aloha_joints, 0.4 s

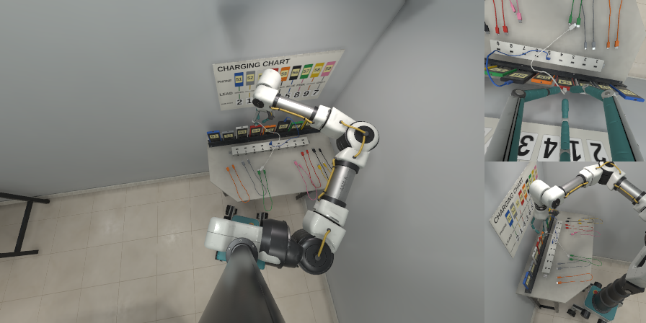R joints 103 20 -95 97 98 -85 -14, 597 27 256, 8 5 -100, 0 100 5, 23, tips 0 -18 199, 16 9 200, -16 9 200. Torso joints 431. Base. Camera 40 8 1081, 35 7 -93, 20 -98 0
[1.796, 0.354, -1.656, 1.684, 1.706, -1.476, -0.249, 0.13, 0.000, -0.018, 0.199, 0.016, 0.009, 0.200, -0.016, 0.009, 0.200, 0.431, 0.000, 0.000, 0.000]

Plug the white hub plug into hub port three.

[1.807, 0.546, -1.656, 2.069, 1.689, -1.461, -0.127, 0.13, 0.000, -0.018, 0.199, 0.016, 0.009, 0.200, -0.016, 0.009, 0.200, 0.431, 0.000, 0.000, 0.000]
